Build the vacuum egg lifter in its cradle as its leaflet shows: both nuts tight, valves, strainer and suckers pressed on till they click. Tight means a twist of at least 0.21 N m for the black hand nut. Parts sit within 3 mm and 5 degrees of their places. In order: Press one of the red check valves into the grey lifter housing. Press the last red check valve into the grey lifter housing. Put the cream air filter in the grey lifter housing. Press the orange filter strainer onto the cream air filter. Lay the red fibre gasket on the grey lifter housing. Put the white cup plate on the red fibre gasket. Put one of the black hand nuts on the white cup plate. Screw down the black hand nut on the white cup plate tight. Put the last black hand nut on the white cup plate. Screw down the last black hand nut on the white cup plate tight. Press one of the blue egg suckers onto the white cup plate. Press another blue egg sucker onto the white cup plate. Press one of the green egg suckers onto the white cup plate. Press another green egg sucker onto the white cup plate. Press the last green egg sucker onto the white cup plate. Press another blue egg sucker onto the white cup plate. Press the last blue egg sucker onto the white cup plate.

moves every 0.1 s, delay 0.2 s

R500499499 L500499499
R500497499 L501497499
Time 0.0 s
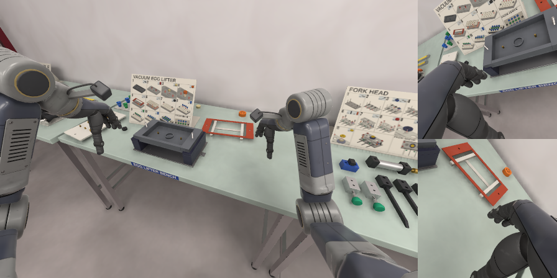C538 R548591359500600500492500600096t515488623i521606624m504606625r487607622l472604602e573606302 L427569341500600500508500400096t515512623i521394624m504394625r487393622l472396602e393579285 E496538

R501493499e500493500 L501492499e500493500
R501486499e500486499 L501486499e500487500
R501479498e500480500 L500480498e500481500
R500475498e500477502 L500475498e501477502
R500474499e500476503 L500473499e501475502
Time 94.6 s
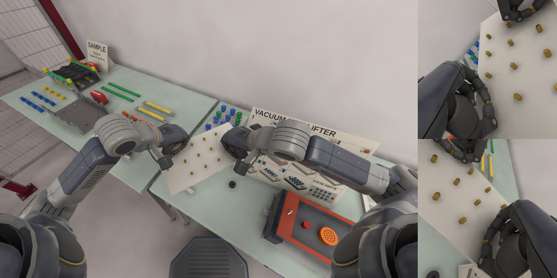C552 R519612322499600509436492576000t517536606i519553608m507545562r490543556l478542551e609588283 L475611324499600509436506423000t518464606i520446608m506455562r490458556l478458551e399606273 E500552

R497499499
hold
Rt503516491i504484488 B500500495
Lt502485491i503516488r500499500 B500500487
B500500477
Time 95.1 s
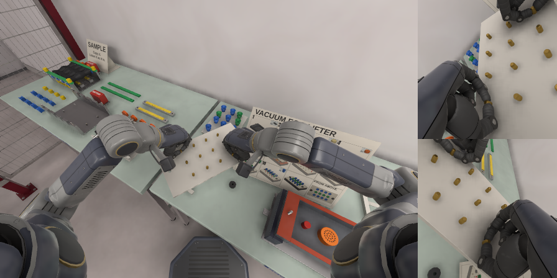C552 R520612321499600509436493576000t517536606i519553608m507545562r490543556l478542551e610588282 L475611324500600509436506423000t518464606i520446608m506455562r490458556l478458551e400606274 E500552

B500499468
B500499459
B500499452
B500499444
B500499437
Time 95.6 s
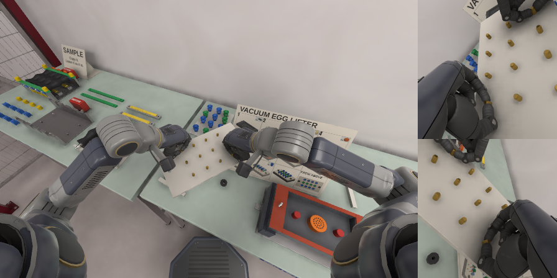C552 R519612321499600509435493576000t517536606i519553608m507545562r490543556l478542551e609588284 L476611324500600509436506423000t518464606i519446608m506455562r490457556l478458551e399606272 E500552

B500499432
B500499428
B500499424
B500499420
B501499419
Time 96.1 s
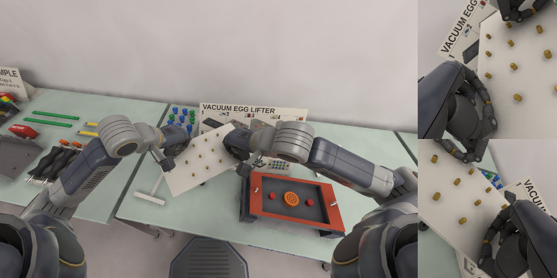C552 R519612321499600509435493576000t517536606i519553608m507545562r490543556l478542551e608588285 L476611324500600509436506423000t518464606i519446608m506455562r490457556l478458551e398606271 E500552

B501499419
B500499420
B500499422
B500499425
B500499430
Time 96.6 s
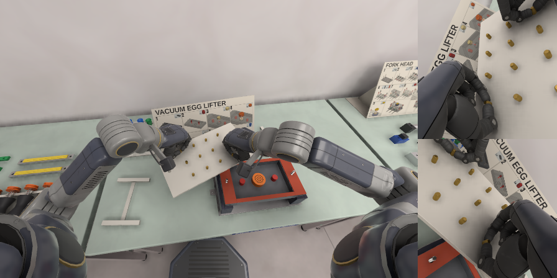C552 R519612321499600509435493576000t517536606i519553608m507545562r490543556l478542551e608588285 L475611324500600509436506423000t518464606i519446608m506455562r490457556l478458551e398606271 E500552

B500499435
B500499441
R499499499 B500499447
B500499455
B500499464
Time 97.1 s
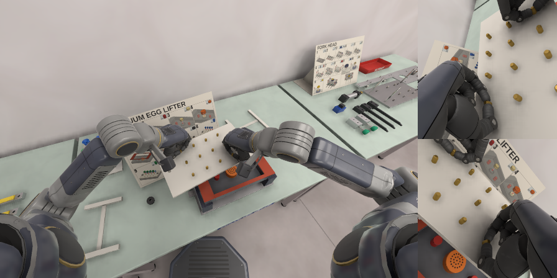C552 R519612321499600509435493576000t517536606i519553608m507545562r490543556l478542551e608588284 L475611324500600509436506423000t518464606i519446608m506455562r490457556l478458551e398606272 E500552

B500500473
B500500482
B500500491
hold
hold
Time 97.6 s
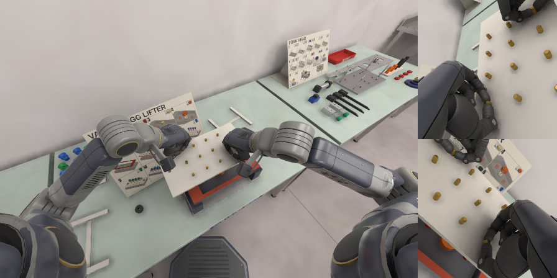C552 R519612321499600509435493576000t517536606i519553608m507545562r490543556l478542551e609588282 L475611324500600509436506423000t518464606i519446608m506455562r490457556l478458551e399606274 E500552

R509502508 L509502508
R518505518 L518505518
R525508524 L525508524
R526511526 L526510526
R526512526 L526512526
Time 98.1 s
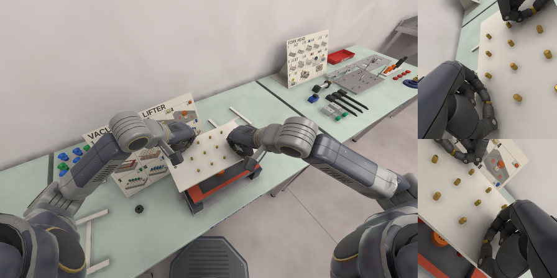C552 R524614327499600509435493576000t517536606i519553608m507545562r490543556l478542551e612589279 L480613330500600508436506423000t518464606i519446608m506455562r490457556l478458551e402606278 E500552

R525513525e505500488 L525513525
R524513525e504500491 L524513525
R524514525e502501494 L524514525
R524515525e501502496 L524515525
R524516524e500503498 L524516524
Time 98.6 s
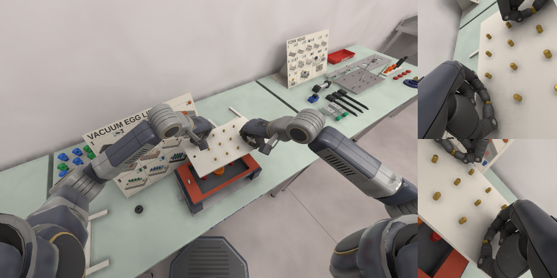C552 R538622342499600509435493576000t517536606i519553608m507545562r490543556l478542551e615590270 L494621344499600508436506423000t518464606i519446608m506455562r490457556l478458551e412604289 E500552

R521516521e498504500 L521516522
R517515517i504484487e498504501 L517515518
R509508509e498502502 L509509509
Re499500502
R498498498 L498498498
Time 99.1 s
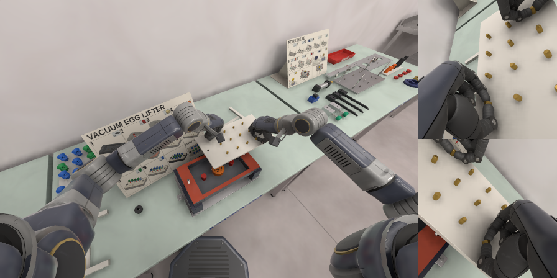C552 R549631354499600508435493576000t517536606i519553608m507545562r490543556l478542551e614592269 L505631356499600508436506423000t518464606i519446608m506455562r490457556l478458551e421603296 E500552

hold
hold
hold
R491498488 L492499488
R483498475 L483498476
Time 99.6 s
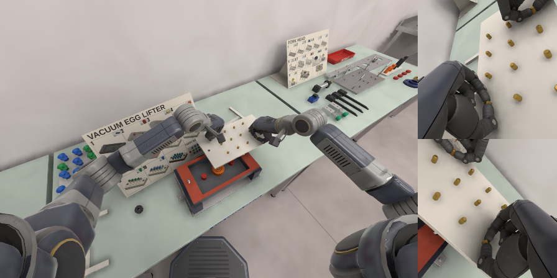C552 R549631354499600509435493576000t517536606i519553608m507545562r490543556l478542551e614592269 L505631357500600509436506423000t518464606i519446608m506455562r490457556l478458551e422603297 E500552

R478498469 L479498469e481510480
R478498469 L478499468e481510478
R479500470 L479500469e483511477
R481501472500500500500 L481500471e486511476
R482501474 L482501474t502485492i504516487e487509476
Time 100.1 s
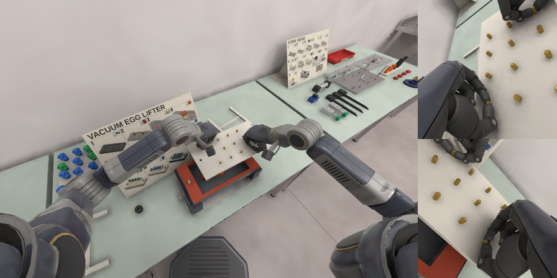C552 R541631341499600509435493576000t518536606i519553608m507545562r490543556l478542551e614595265 L497631344500600509436507423000t518464606i519446608m506455562r490457556l478458551e415608288 E500552

R483501476 L483502475
R485503478 L485503477
R487505481 L488504481
R492507488 L493507488
R497508495 L497508494
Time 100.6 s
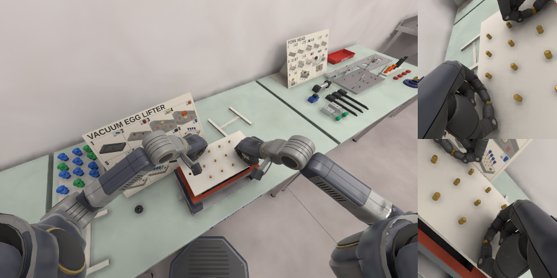C552 R532633329499600509435492576000t518536606i519553608m507545562r490543556l478542551e612600260 L488632331500600509436507423000t518464606i519446608m506455562r490457556l478458551e408614274 E500552

R499508499 L500508498
R500507499t502515492 L500507499
hold
hold
hold
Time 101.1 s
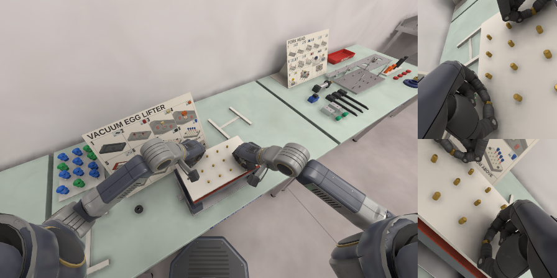C552 R531637327499600509435493576000t518536606i519553608m507545562r490543556l478542551e611603258 L487637329500600509436506423000t518464606i519446608m506455562r490457556l478458551e407616268 E500552

hold
hold
L499499499
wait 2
R499504499 L499504499
R499508499 L499509499
R500509499 L499509499
R500507499 L500507499
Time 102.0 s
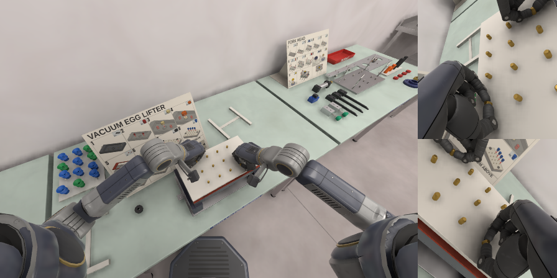C552 R531638327499600509435493576000t518536606i519553608m507545562r490543556l478542551e611603257 L487638329499600509436506423000t518464606i519446608m506455562r490457556l478458551e407616267 E500552

R500505499 L499505499
R500503499 L499503499
R500502499 L499502499
R500503499t502512494i503487490 L499502499t501488494i503512491
Rt501504498i501495497 Lt500496498i501505497
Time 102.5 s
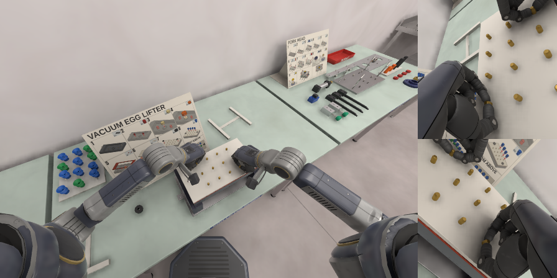C552 R531642327499600509435492576000t518536606i519553608m507545562r490543556l478542551e610605256 L487642329500600509436507423000t518464606i519446607m506455562r490457556l478458551e408618264 E500552

Rt500499500i500501500 Lt500501500i500499500
Rt500498500i500502500 Lt500502500i500498500
Rt500496501i499503500 Lt500504500i499496500
Rt500495501i499504500 L500501500t500505502i499496500
Rt500492503i499509501m500499505r500500503l501498502 Lt500507501i499493500m500501505r500502503l500501504
Rt500493502i499509500m500498507r500499504l501497503 Lt500507502m500501506r500503504l500501503
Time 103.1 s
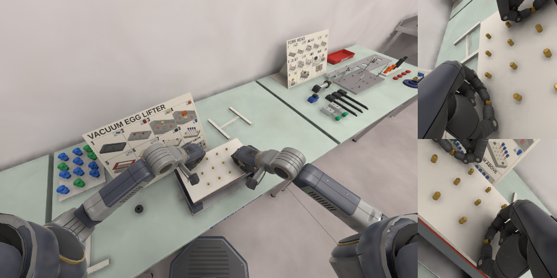C552 R531642327499600509435492576001t517534605i519555607m507545562r490543556l478542551e610605256 L486642329500600509436507423001t518466606i519444607m506455562r490457556l478458551e408618264 E500552

Rt500493502i499505500m500498507r500498507l500498506 Lm500500506r500502506l501502506
Ri500501500m500500506r500500504 Lm500500506l500500503
Ri500499501m500501505r500500503l500500503 Lm500501505l500500503
Ri500499500r500500502l501500502 Lm500500502r500500502l500500502
Ri500499500 Lm500500502r500500502
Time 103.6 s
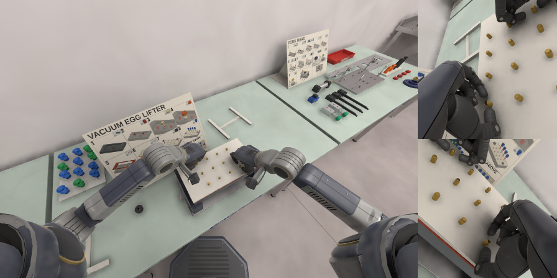C552 R531642327499600509435492576010t517529605i518564607m507542571r490541563l478539557e610605256 L487642330500600509436507423010t518471606i518437607m506456570r490460562l478460557e408618265 E500552

Rt500499501r500499502l500500502 Lr500500502
Rt500502500i501495498m500500499r500499500l500501500 Lr500500502l501500501
Rt501507498i502491496m500500497r500500497l500500498 Lm500500501
Rt501509498i502491496l501500497 Ll500501501
Rt500500502i499504502m500500502r500500502l500500501 Lt500503502
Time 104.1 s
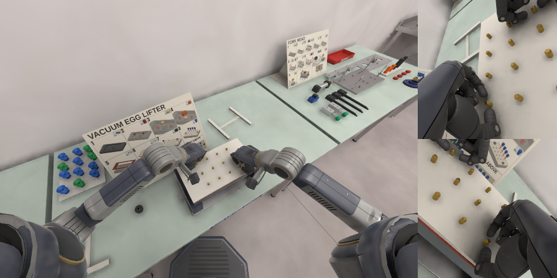C552 R531642327499600509435493576007t517530605i518561607m507543573r490540565l479539559e610605256 L487642330500600509436506423010t518471606i518437607m506456574r490460565l479460559e408618265 E500552

Rm500500502r500500502l500500502
Rt499495503i498507503m500500502r500500502
Rt500495503r500500501
Rt500495503 Lt500502502
Rt500495503r500500501
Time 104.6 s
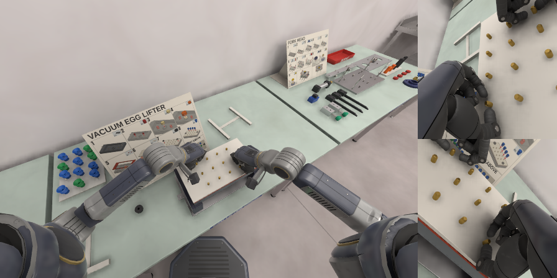C552 R531642327499600509435492576005t517533605i518562608m507543574r490540565l479539559e610605256 L487642330500600509436506423010t517471606i518437607m506456574r490460566l478461560e408618265 E500552

Rt500495503
hold
Rt500495503
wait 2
R502491498t500495503e504494504 L498488499
R506479498500499500500 L496473502
R520475500500496500500t500499500 L489462508t500498499e490482522
R535478501499492500500t500503498 L481457513t500496499e485476524
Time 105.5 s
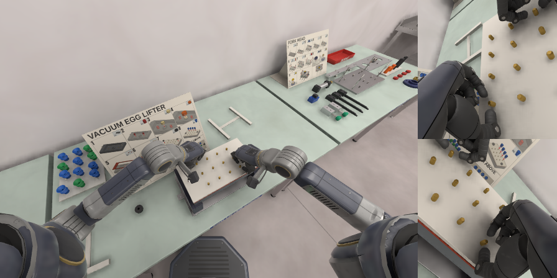C552 R532638327499600509435493576011t517527609i518563608m507543574r490540566l479539559e612602257 L486636330499600509436506423011t517473608i518437607m506456574r490460566l478461560e407616268 E500552

R544480501498490499500 L476456516
R546482501497489499500 L473457517
R547484501497489499500 L470460518
R546485501498489500500 L468463518
R546486501498488500500 L465465518
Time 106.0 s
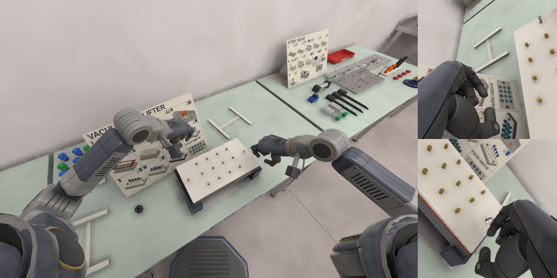C552 R552628328499600506424496564008t517530607i518563608m507543574r490540566l479539559e621587251 L474616338500600509436507423008t518469607i518437607m506456574r490460566l478461560e400606277 E500552

R546486501498488499500 L462467519e484476504
R547487501498488499500 L460471520
R546489501498489499500 L458474520
R541492501498492499500i500499500 L455479519500497500500
R533494501499495499500e502492505 L454483519500494500500
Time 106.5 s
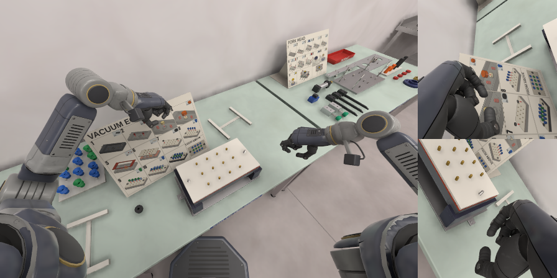C552 R578621329499600502412498547008t517530607i518563608m507543574r490540566l479539559e624581245 L454598349500600509436507423008t518469607i518437607m506456574r490460566l478461560e392593280 E500552

R518497500e502493503 L452487518499492500500
R505499499 L451491517499490500500
L450496517499489500500e492490494
R499499499 L449500517499489500500e493491494
L450504516500489500500e495495495
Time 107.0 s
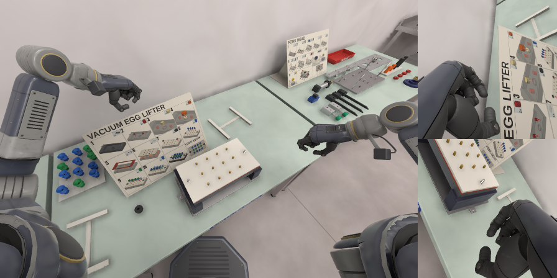C552 R589619330500600501409499541008t517531607i518563608m507543574r490540566l479539559e625578246 L428590359499600507447506415008t518469607i518437607m506456574r490460566l478461560e388586278 E500552

L450508515500489500500e496498495
L451513513499489500500e497499495
L452518511499489500500
L454523510500489500500
L456527509500490500500
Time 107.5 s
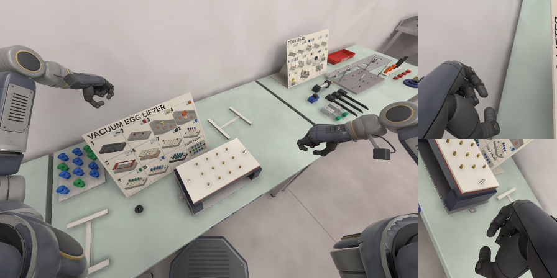C552 R589619330500600501409500541008t517531607i518563608m507543574r490540566l479539559e625578246 L401595367499600505466504406008t518469607i518437607m506456574r490460566l478461560e385584275 E500552

L459531506499490500500
L463535504499489500500
L468540501499489500500e502510494
L472544498499489500500
L479547495500489500500
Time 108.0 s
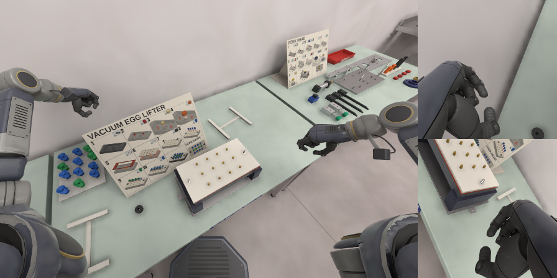C552 R589619330500600501409500541008t517531607i518563608m507543574r490540566l479539559e625578246 L379612371499600502485502401008t518469607i518437607m506456574r490460566l478461560e386587273 E500552

L487549491500489500500
L497549488499489500500
L505548485499490500500
L511542484500494500500e511524482
L514534485e510519483
